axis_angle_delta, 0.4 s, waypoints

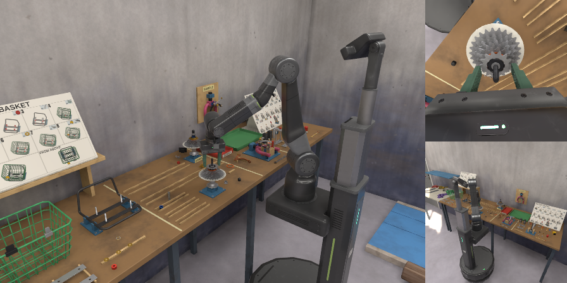R 405 238 150, 13 -9 -99, 57 82 0, 58. Base. Camera -481 1251 812, 61 -70 -38, -76 -65 -1

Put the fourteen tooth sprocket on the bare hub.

position: 0.0 0.0 -1.0; rotation: 0.47 0.88 -0.02 0.7; gripper: 4.8
base: 0.0 0.0 0.0
